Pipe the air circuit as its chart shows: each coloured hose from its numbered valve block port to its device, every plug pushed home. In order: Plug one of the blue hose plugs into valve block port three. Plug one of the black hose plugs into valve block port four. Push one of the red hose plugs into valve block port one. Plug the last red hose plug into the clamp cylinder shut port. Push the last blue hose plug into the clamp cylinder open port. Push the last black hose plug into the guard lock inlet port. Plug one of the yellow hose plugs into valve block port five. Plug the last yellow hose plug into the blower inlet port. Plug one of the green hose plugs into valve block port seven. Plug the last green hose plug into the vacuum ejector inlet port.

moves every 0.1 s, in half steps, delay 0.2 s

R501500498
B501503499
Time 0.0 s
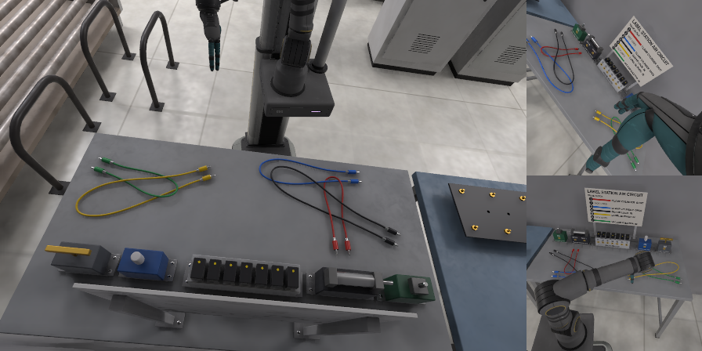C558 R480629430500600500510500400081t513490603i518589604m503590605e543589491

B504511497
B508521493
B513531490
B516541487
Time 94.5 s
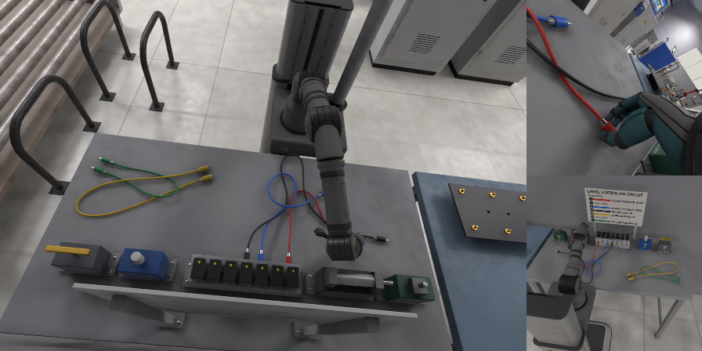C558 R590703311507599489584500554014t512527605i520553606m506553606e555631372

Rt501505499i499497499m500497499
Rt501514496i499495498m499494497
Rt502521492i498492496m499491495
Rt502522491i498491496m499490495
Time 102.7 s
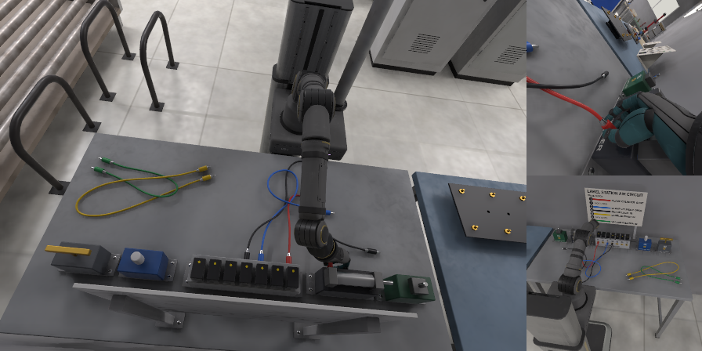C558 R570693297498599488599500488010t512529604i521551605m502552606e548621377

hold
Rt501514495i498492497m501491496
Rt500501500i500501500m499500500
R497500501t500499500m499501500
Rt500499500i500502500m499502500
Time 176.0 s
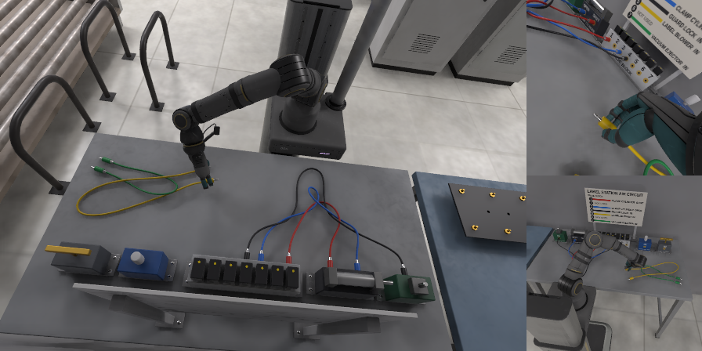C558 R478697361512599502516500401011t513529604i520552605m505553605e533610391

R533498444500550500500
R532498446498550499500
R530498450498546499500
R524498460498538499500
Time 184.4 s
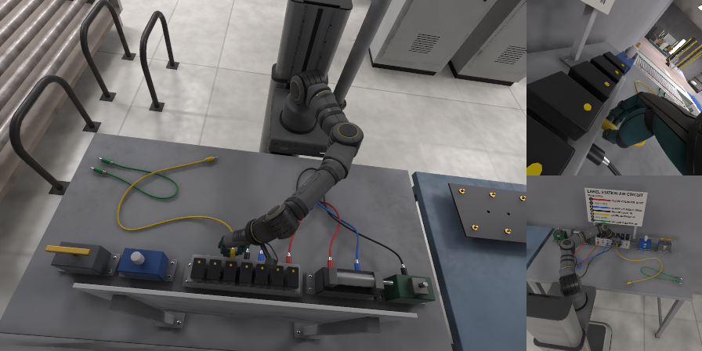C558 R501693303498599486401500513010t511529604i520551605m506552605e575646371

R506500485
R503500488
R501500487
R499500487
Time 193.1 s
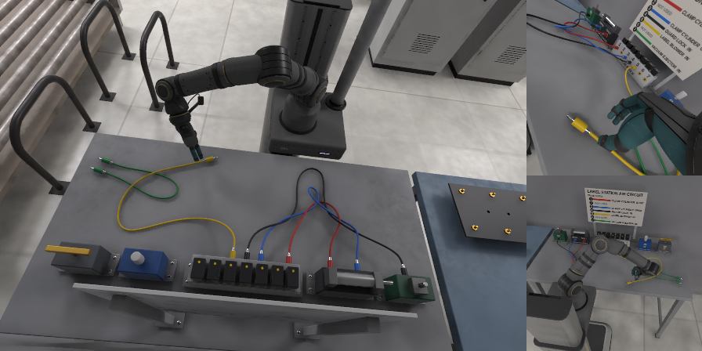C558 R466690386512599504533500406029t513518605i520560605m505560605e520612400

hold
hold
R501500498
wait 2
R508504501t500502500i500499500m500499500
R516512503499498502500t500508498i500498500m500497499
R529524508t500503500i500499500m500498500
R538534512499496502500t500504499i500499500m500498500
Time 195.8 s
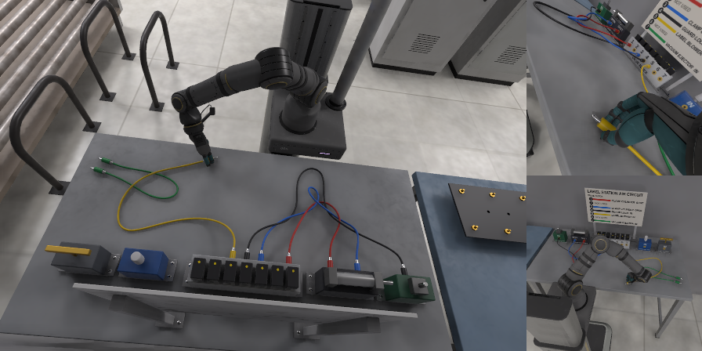C558 R475703388511599504536500407014t512526605i520552606m506552605e520612398

Rt502520492m499492496
Ri499489496m500491496
hold
hold
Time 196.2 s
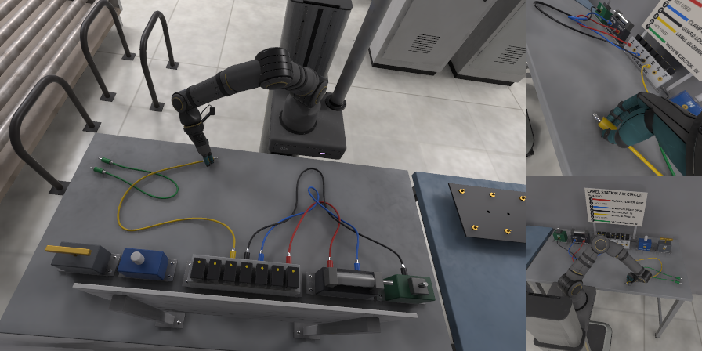C558 R475703388511599504536500407010t513529604i519552605m505552605e520612398

hold
R500494500
R501484498
R504464495500504500500
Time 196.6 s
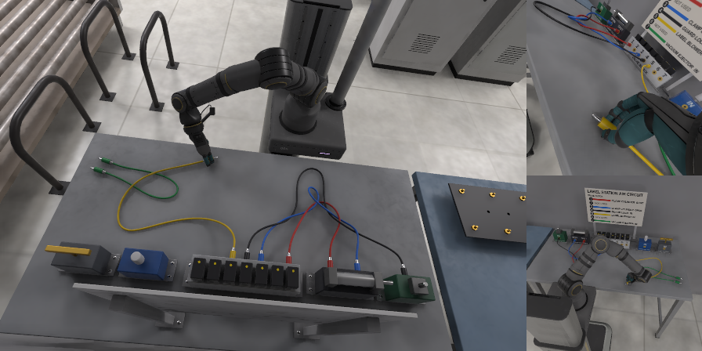C558 R475703388510599504536500407010t513528604i521551605m506552605e520612398

R510444491501508498500e533470505
R521426481502518496500
R532414472503528493500
R542404464502536490500
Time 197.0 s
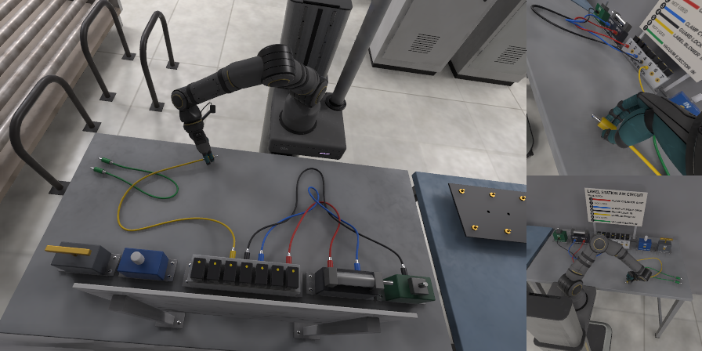C558 R475698387511599504533500406010t513528604i521551605m506552605e525608399

R548402460503542488500
R551400457501544487500
R551400457499546487500
R551402457499546487500
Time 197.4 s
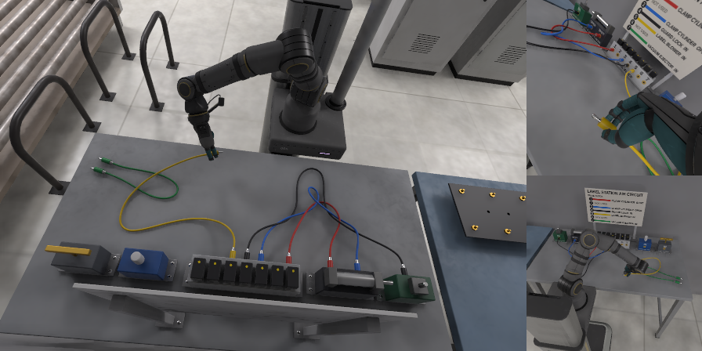C558 R482683382516599503515500401010t512528604i521551605m506552605e537598406

R549408456499546487500
R545426452498546488500
R538444447498546490500
R531462444497548492500
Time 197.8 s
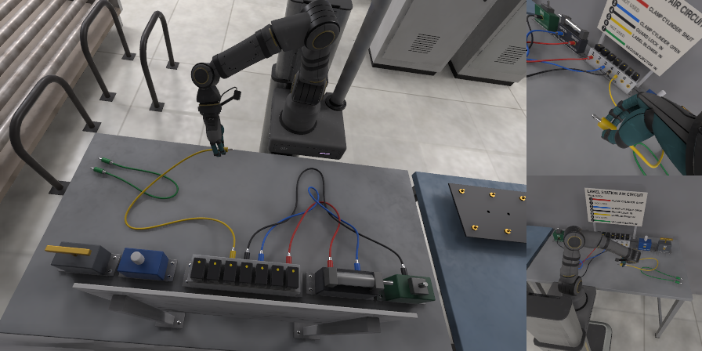C558 R490668375522598498490501401010t512528604i521551605m506552605e548590424

R526472439496550494500
R523478436495550496500
R523480436497550497500
R523482436497550497500
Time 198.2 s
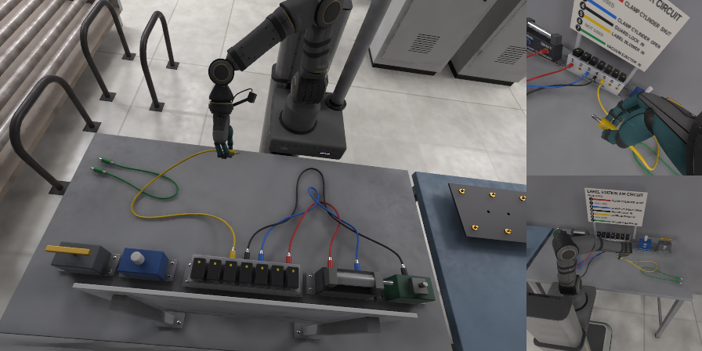C558 R495662366525596491465501406010t512528604i521551605m506552605e549589439

R525482437497550497500
R525482437495550496500
R525482437494550498500
R525484437494550498500
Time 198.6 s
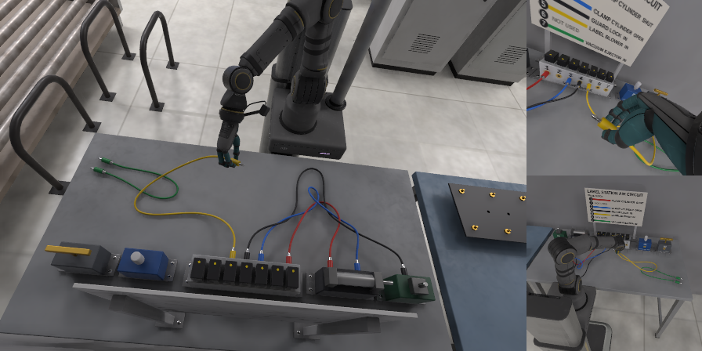C558 R499659356523596484441501419010t512528604i521551605m506552605e552589440

R525484437494548498500
R525484437494548498500
R525484437494550498500
R525484437494550498500
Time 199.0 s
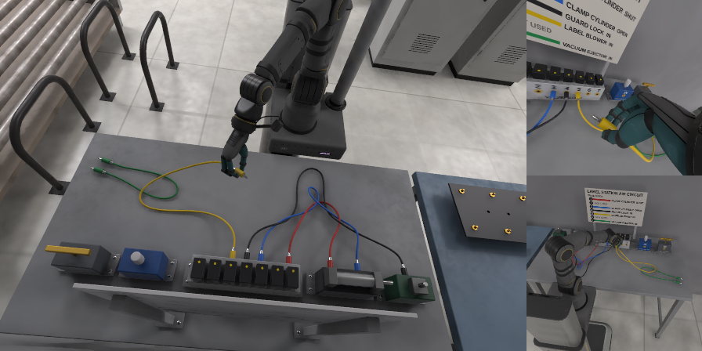C558 R502656346519595476422500437010t512528604i521551605m506552605e554588437

R525484437494550498500
R522484438494548498500
R521486441494546498500
R516488452496538500500t504519493m499490496
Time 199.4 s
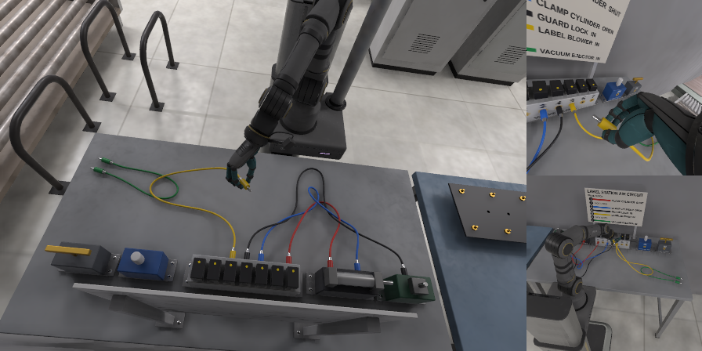C558 R506654337513594470408500460010t512528604i521551605m506552605e555588431

R513490464496528500500
R507494479497518501500
hold
R500498496
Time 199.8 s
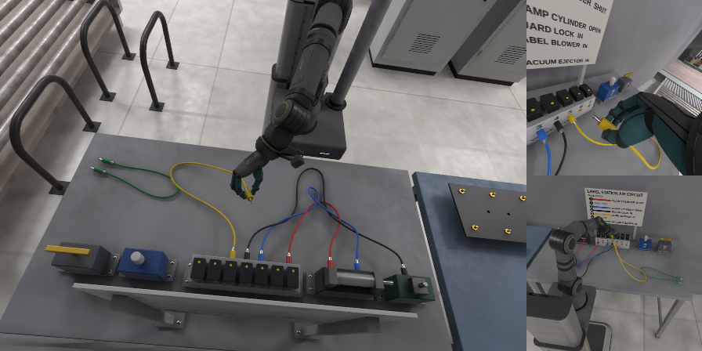C558 R509652329508594466402500478010t513528604i521551605m506552605e554589425

hold
hold
hold
hold
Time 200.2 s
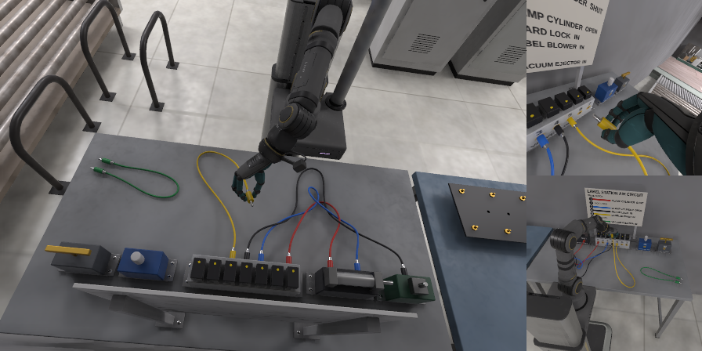C558 R509652328506594465402500481010t513528604i521551605m506552605e554589425

B500498500
B500491500
B500482500
B500472500
B500462500
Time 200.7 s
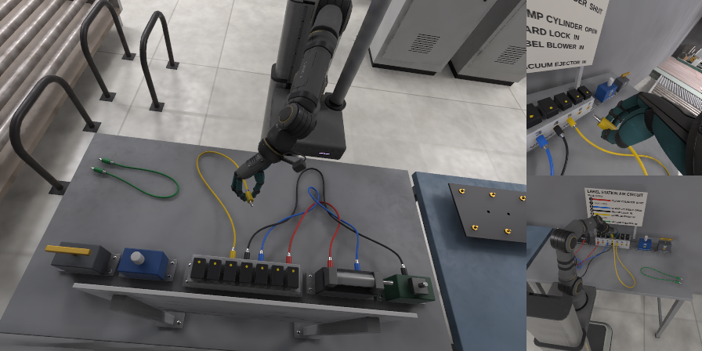C558 R507652329506594465402499481010t513528604i521551605m506552605e550589425

B500454500
B500448500
B500442501
B500436501
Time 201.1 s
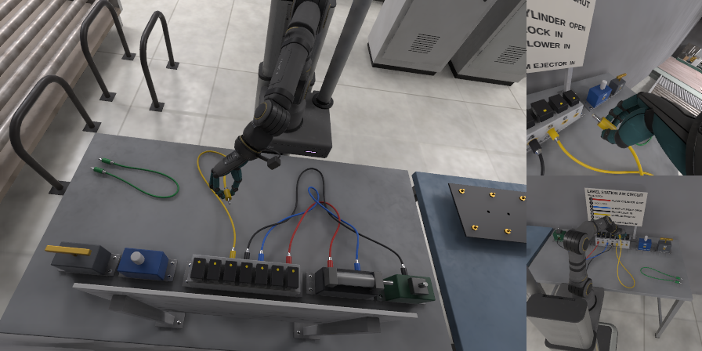C558 R490652330506594465402500481010t513528604i521551605m506551605e531589426

B500433500
B500431500
B500430500
B500431501
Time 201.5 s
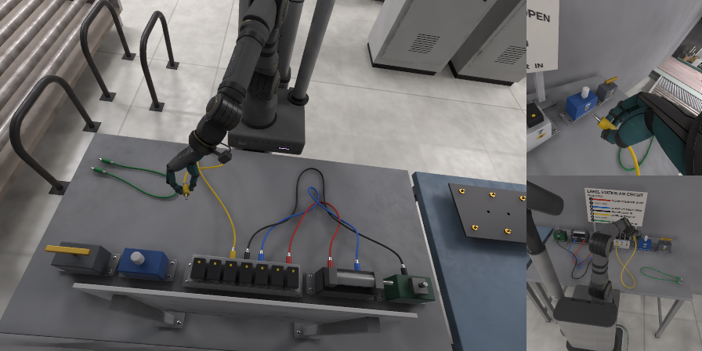C558 R462652332506594465402500481010t513528604i521551605m506551605e503589428

B500434501
B500437500
B500442500
B500448500
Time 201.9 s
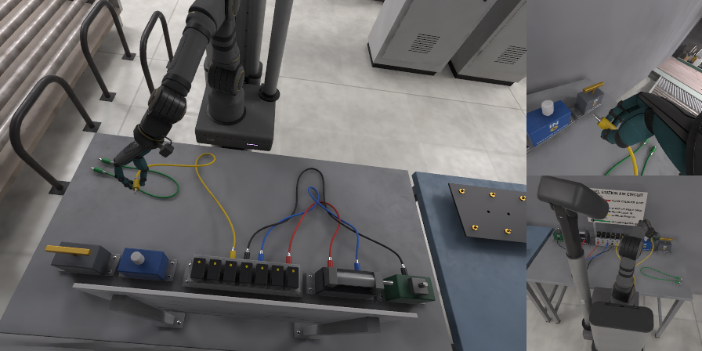C558 R433652334507594465402500481010t513528604i521551605m506551605e474589430

B500456500
B500464500
B500473500
B500483500
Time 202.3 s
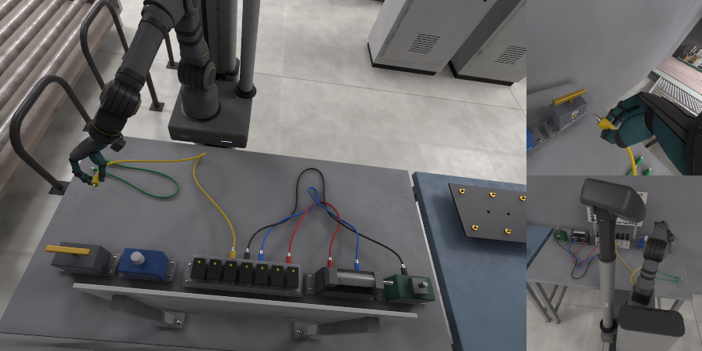C558 R412652335507594465402500481010t514528604i521551605m506551605e455589431

B500493500
hold
hold
hold
